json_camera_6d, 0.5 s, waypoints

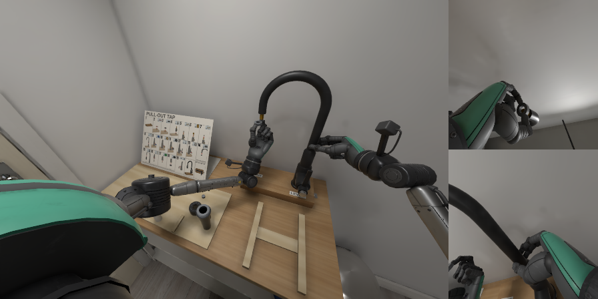R 309 -11 508, -66 0 75, 66 -48 58, 19, tips 23 31 123, 23 66 125, 6 64 124, -10 43 56, -22 42 51. L 124 -103 537, -8 -83 -56, -60 49 -63, 13, tips 17 -27 107, 17 -66 108, 7 -45 63, -10 -42 56, -22 -41 51. Base. Head 32 31. Camera 1340, -5 -81 -59
{"right": {"position": [0.309, -0.011, 0.508], "rotation": [-0.359, -0.876, -0.321, 0.660, -0.481, 0.577], "gripper": 0.019, "thumb": [0.023, 0.031, 0.123], "index": [0.023, 0.066, 0.125], "middle": [0.006, 0.064, 0.124], "ring": [-0.010, 0.043, 0.056], "little": [-0.022, 0.042, 0.051]}, "left": {"position": [0.124, -0.103, 0.537], "rotation": [-0.792, -0.286, 0.539, -0.605, 0.487, -0.630], "gripper": 0.013, "thumb": [0.017, -0.027, 0.107], "index": [0.017, -0.066, 0.108], "middle": [0.007, -0.045, 0.063], "ring": [-0.010, -0.042, 0.056], "little": [-0.022, -0.041, 0.051]}, "base": [0.000, 0.000, 0.000], "head": [0.566, 0.547]}

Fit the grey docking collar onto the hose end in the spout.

{"right": {"position": [0.308, -0.012, 0.509], "rotation": [-0.355, -0.879, -0.319, 0.661, -0.477, 0.579], "gripper": 0.004, "thumb": [0.027, 0.066, 0.106], "index": [0.021, 0.047, 0.119], "middle": [0.006, 0.047, 0.117], "ring": [-0.010, 0.043, 0.056], "little": [-0.021, 0.042, 0.051]}, "left": {"position": [0.133, -0.107, 0.531], "rotation": [-0.795, -0.324, 0.513, -0.605, 0.487, -0.630], "gripper": 0.000, "thumb": [0.017, -0.036, 0.103], "index": [0.019, -0.055, 0.103], "middle": [0.007, -0.045, 0.063], "ring": [-0.011, -0.042, 0.056], "little": [-0.021, -0.041, 0.051]}, "base": [0.000, 0.000, 0.000], "head": [0.566, 0.547]}
